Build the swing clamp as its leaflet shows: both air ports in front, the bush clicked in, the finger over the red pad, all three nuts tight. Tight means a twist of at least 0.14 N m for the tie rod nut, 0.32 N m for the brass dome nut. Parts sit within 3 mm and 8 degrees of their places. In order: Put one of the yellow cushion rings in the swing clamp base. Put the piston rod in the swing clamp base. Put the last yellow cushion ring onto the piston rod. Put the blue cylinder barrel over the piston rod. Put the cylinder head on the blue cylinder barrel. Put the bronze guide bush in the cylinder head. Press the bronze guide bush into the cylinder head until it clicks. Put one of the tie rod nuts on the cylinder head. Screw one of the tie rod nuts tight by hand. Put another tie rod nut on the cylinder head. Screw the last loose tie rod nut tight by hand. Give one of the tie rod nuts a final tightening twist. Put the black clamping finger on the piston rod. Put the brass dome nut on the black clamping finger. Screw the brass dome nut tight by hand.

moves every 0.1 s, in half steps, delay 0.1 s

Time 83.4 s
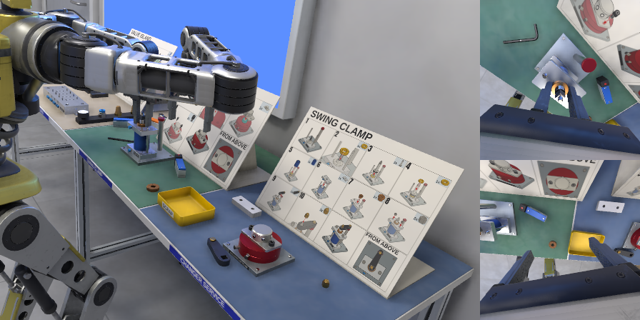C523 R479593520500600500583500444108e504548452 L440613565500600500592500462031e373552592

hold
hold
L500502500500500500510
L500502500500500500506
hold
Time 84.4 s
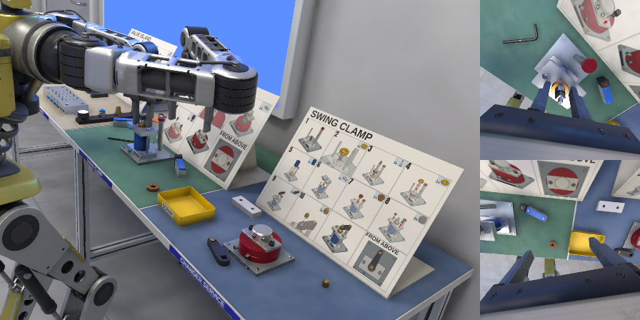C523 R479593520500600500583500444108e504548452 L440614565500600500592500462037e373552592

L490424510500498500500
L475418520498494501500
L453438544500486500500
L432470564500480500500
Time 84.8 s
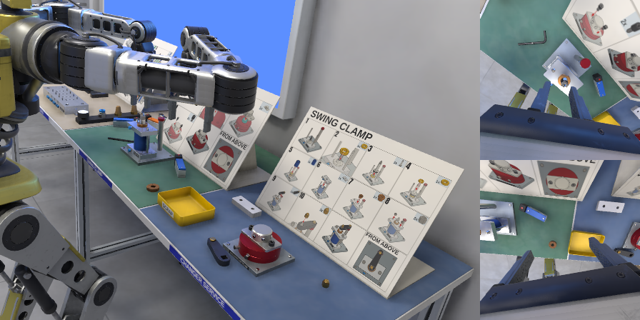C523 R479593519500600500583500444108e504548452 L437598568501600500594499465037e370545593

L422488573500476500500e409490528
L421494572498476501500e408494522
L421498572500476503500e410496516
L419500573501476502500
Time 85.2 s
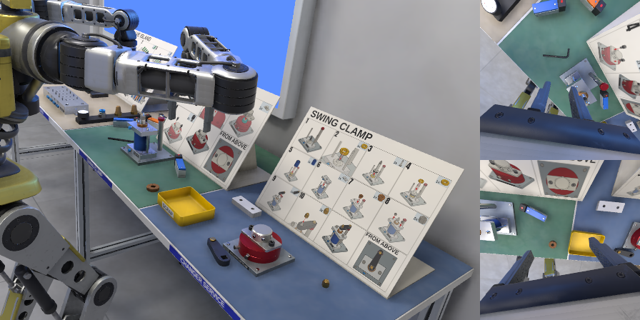C523 R479593519500600500583500444108e504548452 L420595583501600499598499482037e352543599

L421498575501476502500
L421498572500476500500
L422498573500476500500
L419498573501478502500
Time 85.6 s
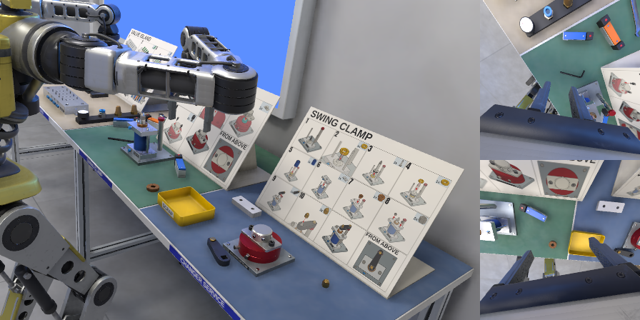C523 R479593520500600500583500444108e504548452 L403595599501600500600499500037e333543600

L419496573501478502500
L422496573500476500500
L422498573500476500500
L421498572500476503500
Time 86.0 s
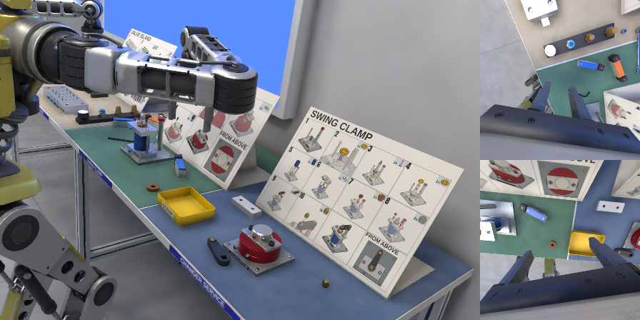C523 R479593519500600500583500444108e504548452 L386594615501600500599499517037e317544597

L421498572501476502500e456496483
L422496573500476500500
L421496575500476500500
L423498571501478502500
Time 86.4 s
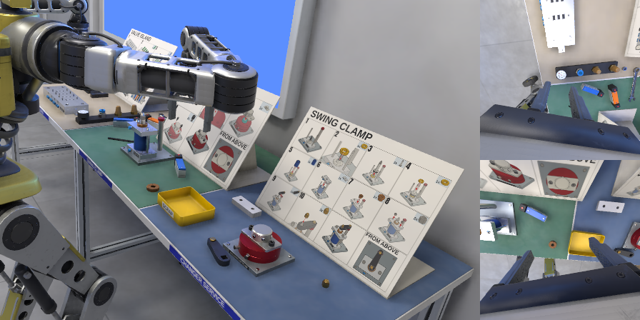C523 R479593520500600500583500444108e504548452 L369593631500600499594500534037e308544594

L431498562501480502500
L447498550500484500500
L469500529
L490500510
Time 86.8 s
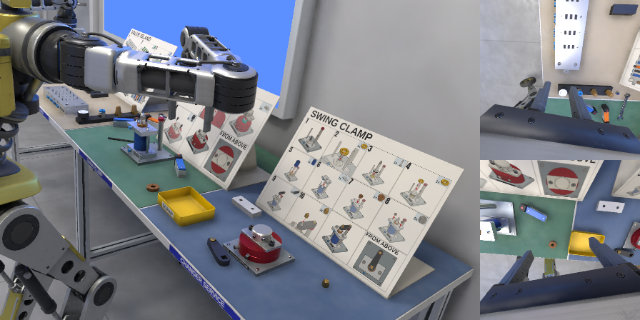C523 R479593520500600500583500444108e504548452 L356593643500600499589500546037e305545592

L500500500501498502500
hold
L500500500
B501500499
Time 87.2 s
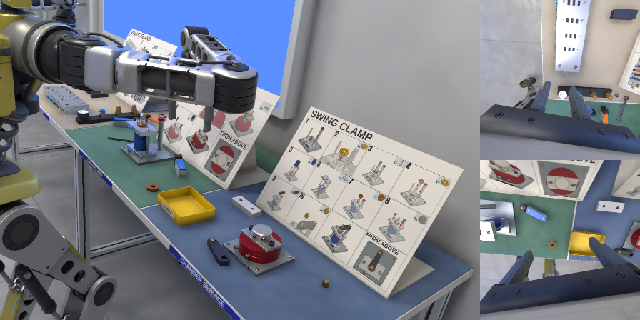C523 R479593520500600500583500444108e504548452 L355593643500600500588501547037e305545592

B505500491
B513500475
L506500501500502500500 B521499458
R503502500 B528498444
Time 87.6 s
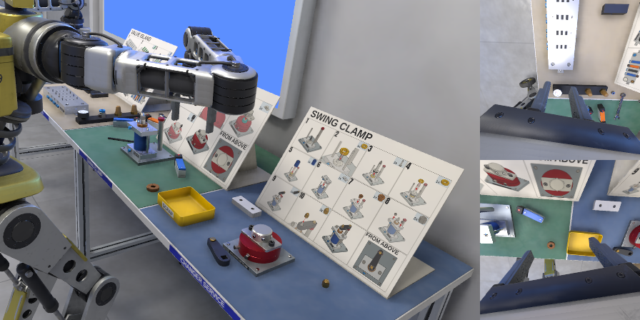C523 R482593517500600500580500440108e505548450 L364593647500600500590500543037e309545597

B532498436
B533498433
B532498436
R499500498 L500500500 B528499444
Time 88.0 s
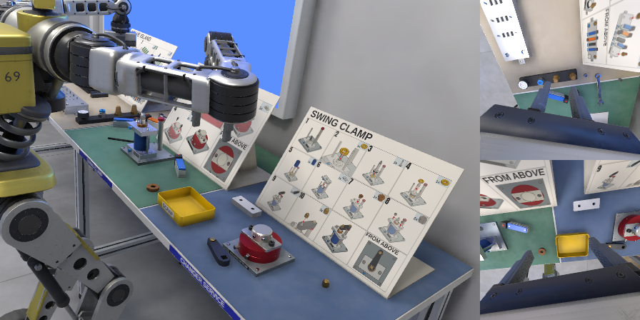C523 R496593508500600500568500426108e504548438 L405593657500600500597500524037e339545617

B522499456
B514500472
R498498501 B505500488
L494500499
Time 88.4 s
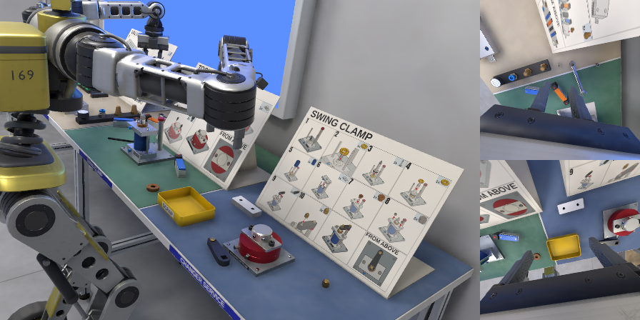C523 R503594500500600500559500419108e503548429 L430593659499600500599501513037e364545629

R498498501
hold
hold
hold
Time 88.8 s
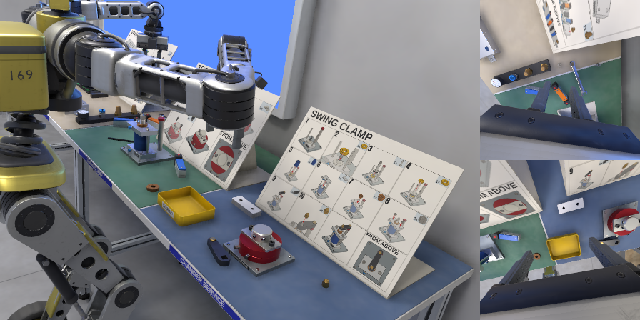C523 R502593501500600500559500419108e503548429 L428593659500600500599500513037e363545629

L500504500
L498522501
L497544502500500500495
L497570502
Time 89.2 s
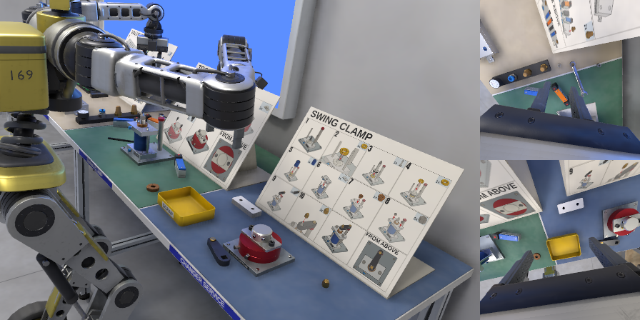C523 R502593501500600500559500419108e503548429 L428596659500600500599500513033e363545629

L498586504500500500497
L496592505
L495588504
L495572504
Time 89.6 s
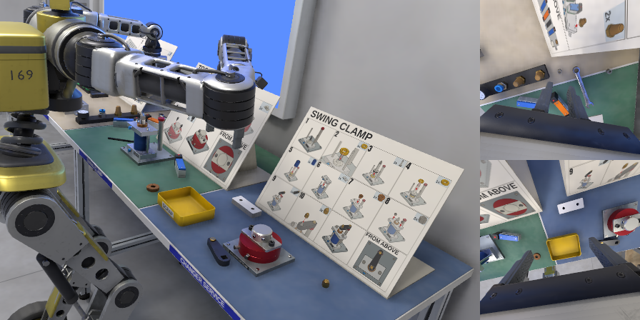C523 R502593501500600500559500419108e503548429 L428614660499600500599501513029e363550629

L497554502
L498528501
L500510500
hold
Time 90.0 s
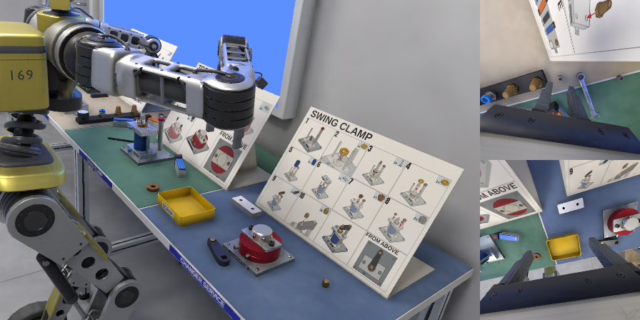C523 R502593501500600500559500419108e503548429 L427624661499600500599501513029e364554629

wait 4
L497500500
hold
L497500500500498500500
L500500500
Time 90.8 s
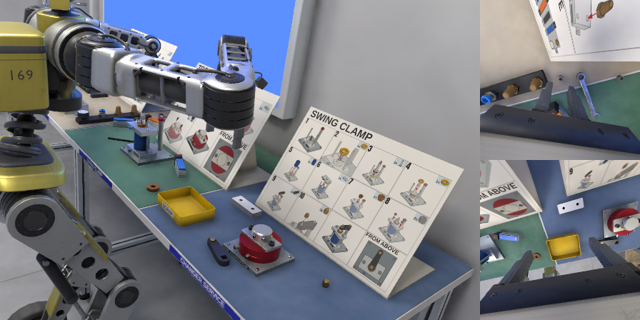C523 R502593501500600500559500419108e503548429 L427624660500600500599500513029e364554629

hold
L500504500
L500522497500498500500
L500542497500494500500
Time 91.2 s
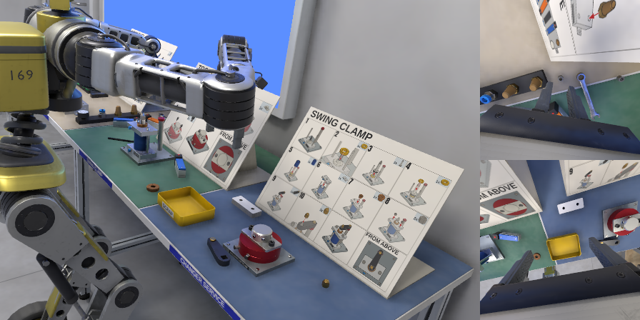C523 R502593501500600500559500419108e503548429 L427625660500600500599500514029e364554629

L500554497
L502554499
L500546500
L498534501
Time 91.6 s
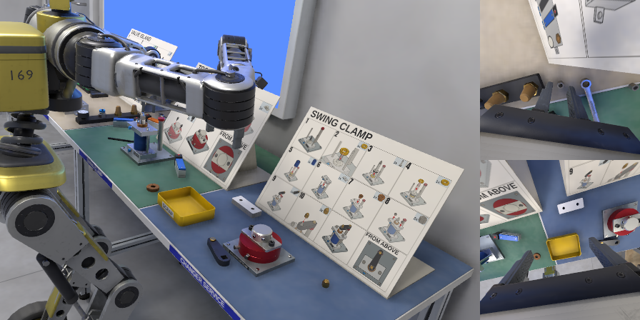C523 R502593501500600500559500419108e503548429 L427636660499600500599501517029e366558629

L500518500
hold
hold
hold
L500498500502500499471
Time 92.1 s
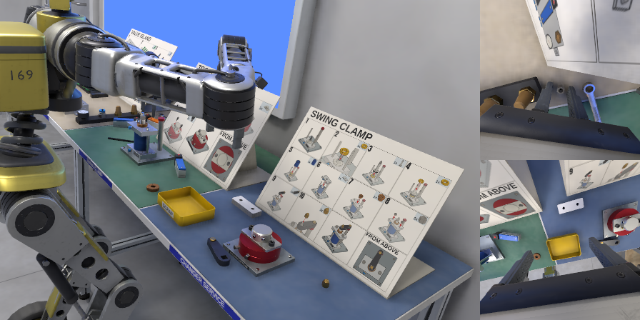C523 R502593501500600500559500419108e503548429 L427639660500600500599500516029e367560629

hold
hold
hold
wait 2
L500476500
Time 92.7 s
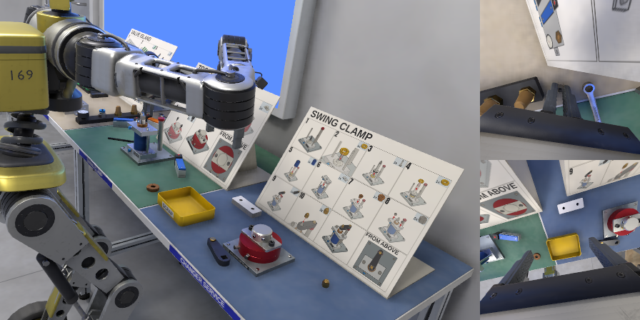C523 R502593501500600500559500419108e503548429 L427639660500600501599500516012e366560629

L500446500
L500418500e485464503
L499406496497498500500
L500408480498494501500
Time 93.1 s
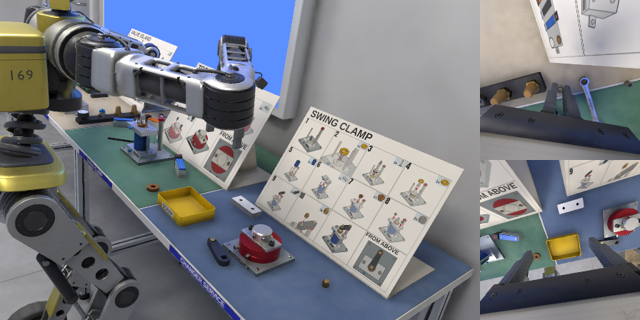C523 R502593501500600500559500419108e503548429 L427629660500600501599500516012e364555629

L504418460498486501500
L507442438500476500500
L506464419500468500500
L506476409498464501500
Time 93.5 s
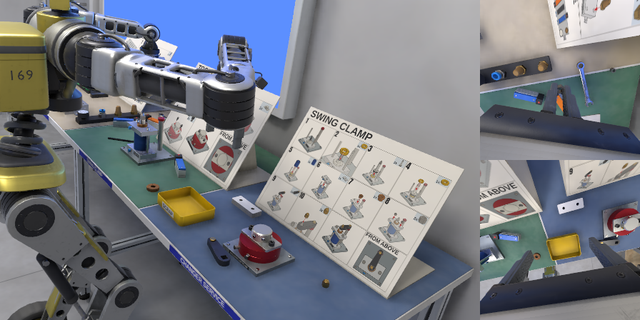C523 R502593501500600500559500419108e503548429 L428612652500600500596499527012e359550629

L508480405498462501500
L509480403498462501500
L509480403499462498500
L509480403499462498500
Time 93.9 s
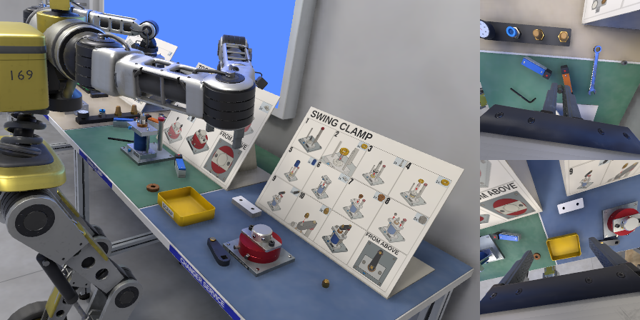C523 R502593501500600500559500419108e503548429 L429607632500600501586500551012e357549628

L510482404498462501500
L510480404498462501500e529490506
L507480404500462500500e535488507
Re502498499 L507480404499462498500e542488504
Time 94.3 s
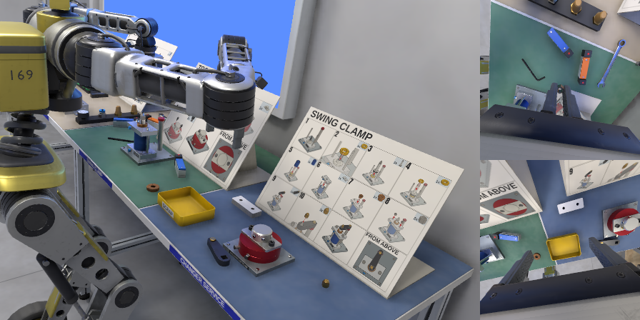C523 R502593501500600500559500419108e503548429 L431602611500600500568500573012e361548629

L510482404497462500500e554492503
L510480404498462501500e566488502
L508480405500462500500
L506486409500460500500
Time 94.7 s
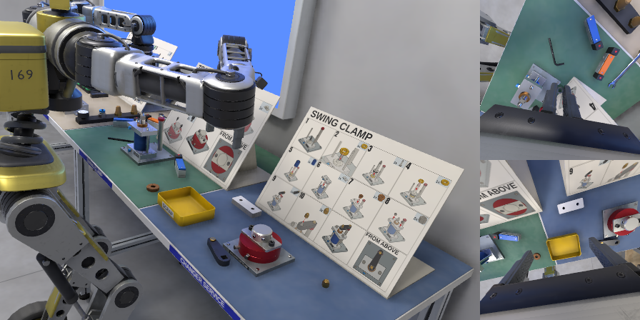C523 R502593501500600500559500419108e503548429 L433598591500600500546500589012e372546630

L506500417498462501500
L507532441497476500500
L504564468499490498500
L499566488
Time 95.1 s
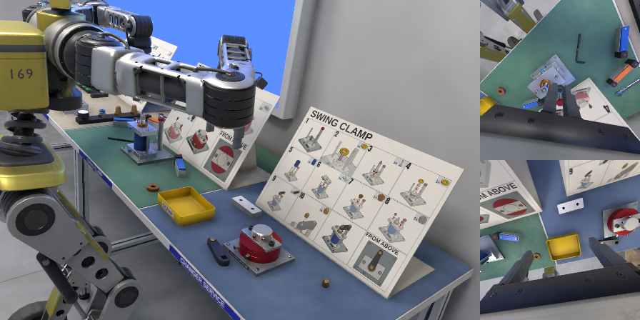C523 R502593500500600500559500419108e503548429 L434599574500600500523500597012e387545628

L500550497e503518500
L500526500e499506498
L501508502
hold
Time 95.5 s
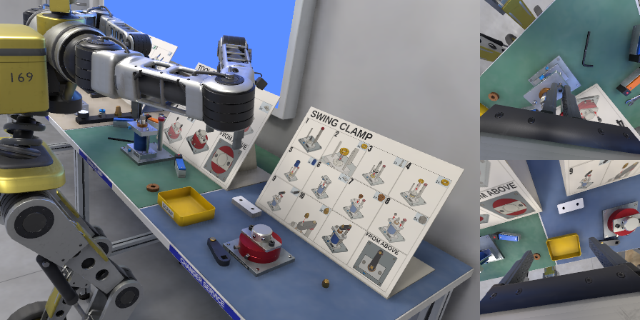C523 R502593500500600500559500419108e503548429 L434610572500600500522500598012e389550628

hold
hold
hold
hold
L502502499
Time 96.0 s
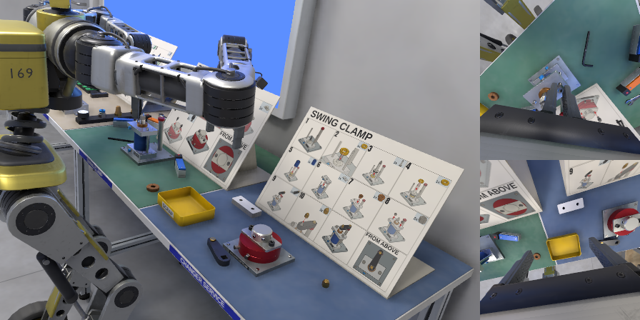C523 R502593501500600500559500419108e503547429 L434610572501600500522500598012e388550628

L503506498
L502510499
L500512500
L500510500
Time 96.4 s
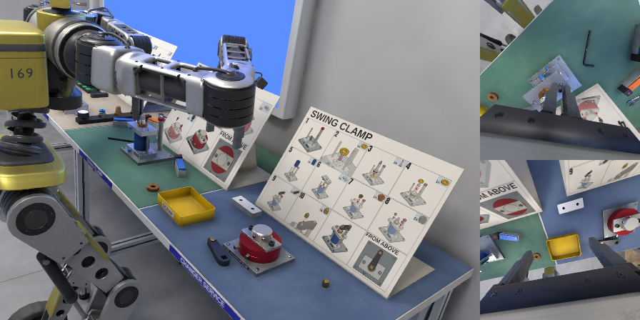C523 R502593501500600500559500419108e503547429 L435611572500600500522500598012e389551628

L500510500
hold
hold
hold
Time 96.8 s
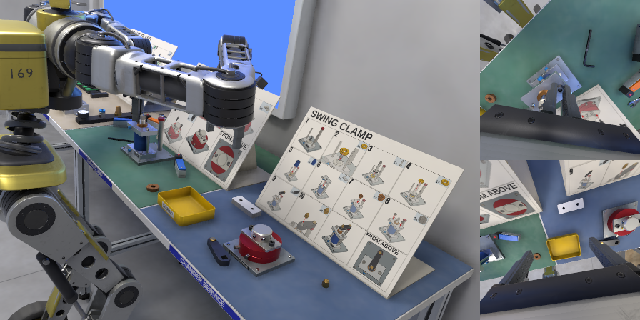C523 R502593501500600500559500419108e503547429 L435613572500600500522500598012e389552628

L499500498500544500500
L499500498500588500500
L499500498498606501500
L499500498500608500500
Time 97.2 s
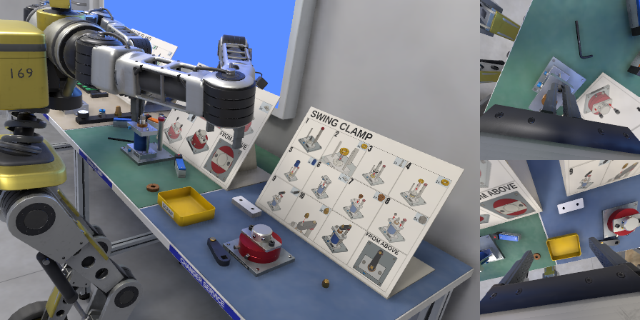C523 R502593501500600500559500419108e503547429 L435613572501600500559499581012e389552628

L499500498500608500500e503486500
L499500498500608500500
L500500500501608502500
L500500500500608500500
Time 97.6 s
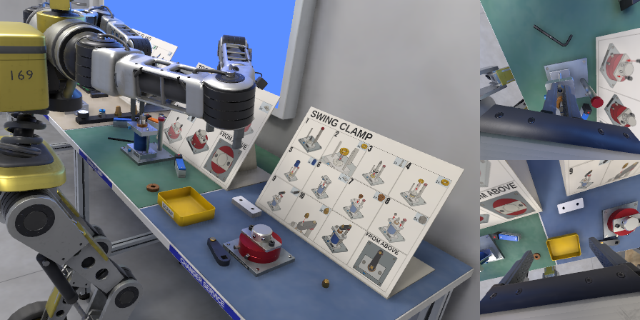C523 R502593501500600500559500419108e503548429 L435613572501600500599499514012e389550628

L500500500500608500500
L500500500500608500500
L500500500500608500500e504488499
L500500500500608500500
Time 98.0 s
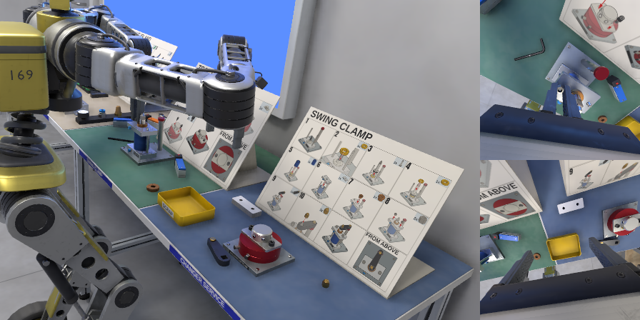C523 R502593501500600500559500419108e503548429 L434613572500600500579500439012e389549628

L500500500500608500500
L502500499500608500500
L502500499500608500500
L502500499500608500500e503488500
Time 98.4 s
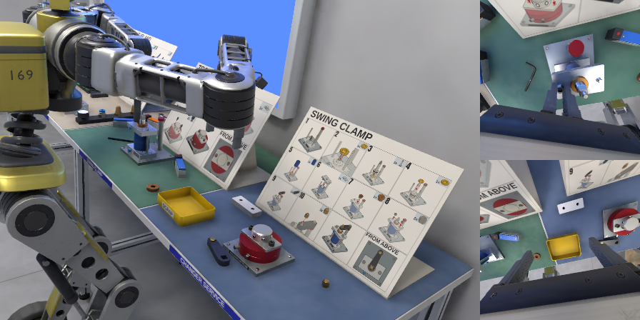C523 R502593501500600500559500419108e503548429 L434613572500600500512500401012e390548628

L502500499500610500500
L502500499500602500500
L502500499500564500500
hold
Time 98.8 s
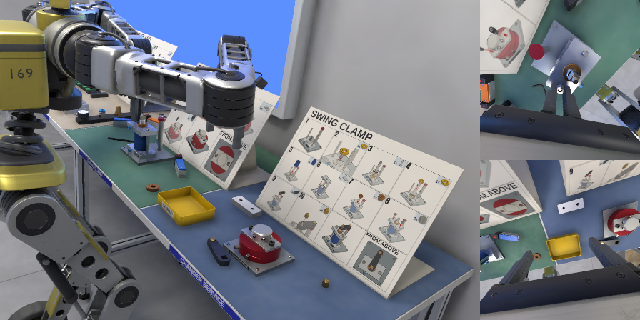C523 R502593501500600500559500419108e503547429 L434613572500600500441500419012e390546628

hold
hold
L502500499500500500510
L502500499500500500506
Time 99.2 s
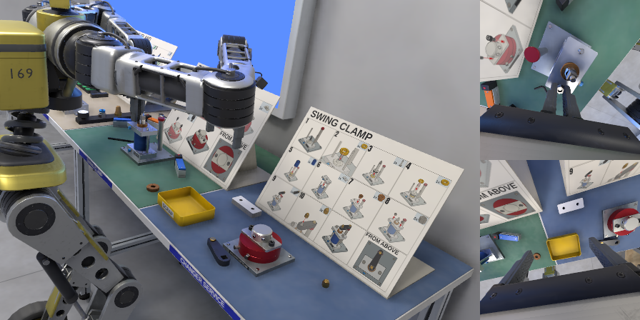C523 R502593501500600500559500419108e503547429 L434613572500600500438500422013e390546628

hold
hold
L500496500500492500500
L500486500500476500500
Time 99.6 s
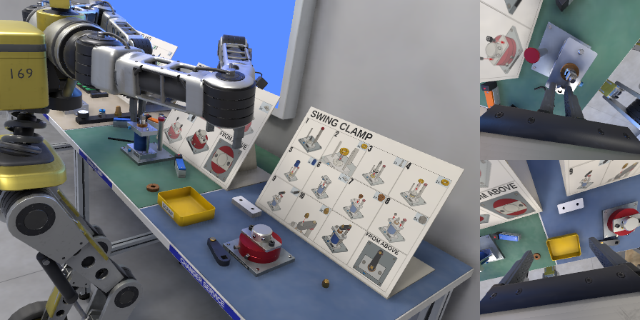C523 R502593501500600500559500419108e503547429 L435613572500600500438500421018e390546628

L500482500500448500500
L500490500500418500500
L500498500500396500500e497496502
L500500500500390500500
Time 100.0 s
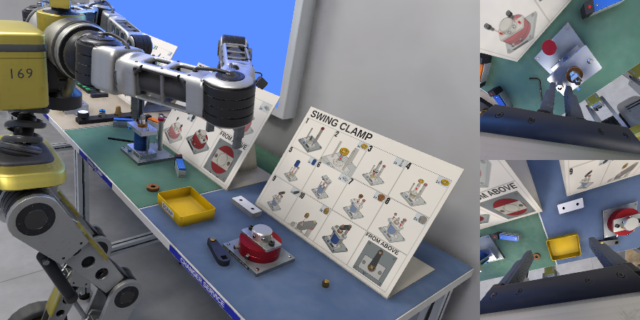C523 R502593501500600500559500419108e503547429 L435611572500600500479500402018e390545628

L500500500500388500500
L500500500500388500500
L500500500500388500500
L500500500500388500500e498500501
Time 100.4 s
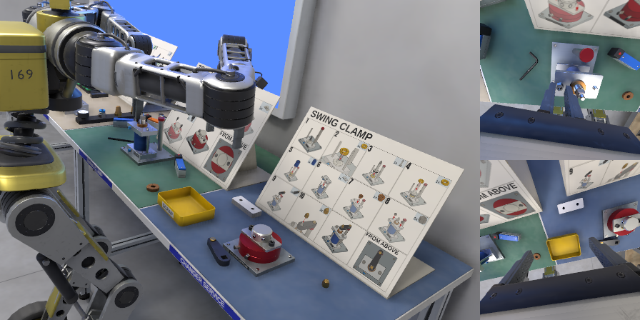C523 R502593501500600500559500419108e503548429 L435611572500600500558500419018e390546628

L500500500500388500500
L500500500500388500500
L500500500500388500500
L500500500500388500500
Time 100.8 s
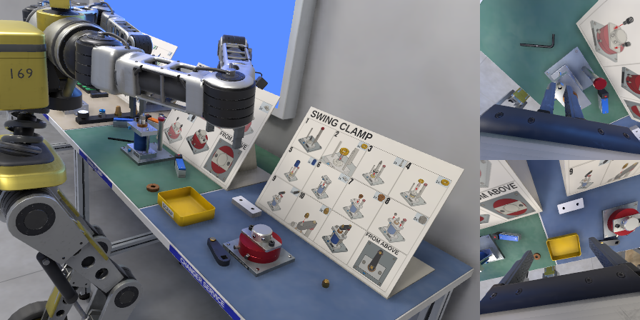C523 R502593501500600500559500419108e503547429 L435611572500600500599500488018e389547628

L500500500500388500500e500502500
L500500500502388499500
L500500500502388499500
L499500498500388500500e501500502
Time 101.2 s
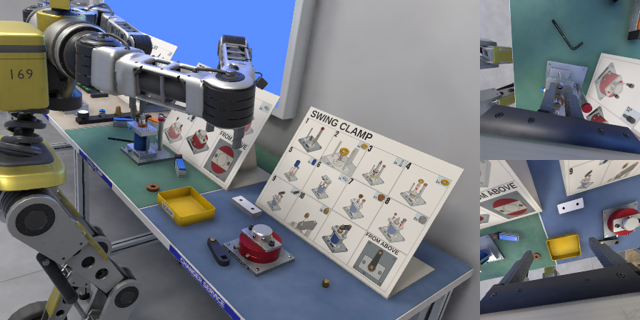C523 R502593500500600500559500419108e503548429 L435611572500600500576500565018e389548628

L500500500500388500500
L500500500500390500500
L500500500500388500500
L500500500500388500500
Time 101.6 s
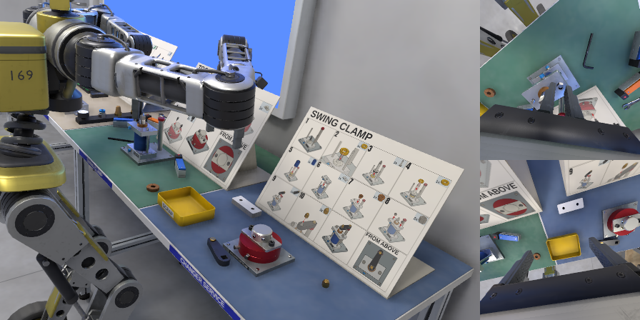C523 R502593500500600500559500419108e503548429 L435611572500600500505500600018e389549628

L500500500500388500500e498502501
L500500500500388500500
L500500500500388500500
L500500500500388500500
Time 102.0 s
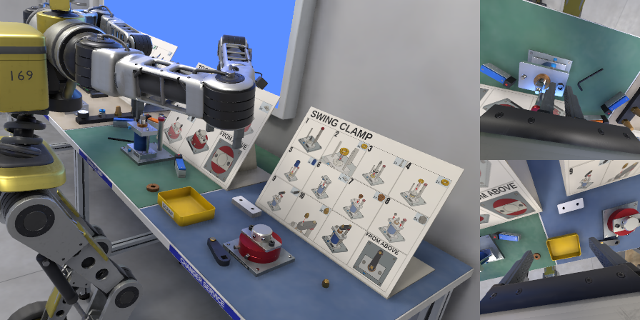C523 R502593501500600500559500419108e503548429 L435611572500600500429500571018e389550628

L500506500500404500500
L500514500500434500500
L500516500500464500500e502504499
L500508500500486500500
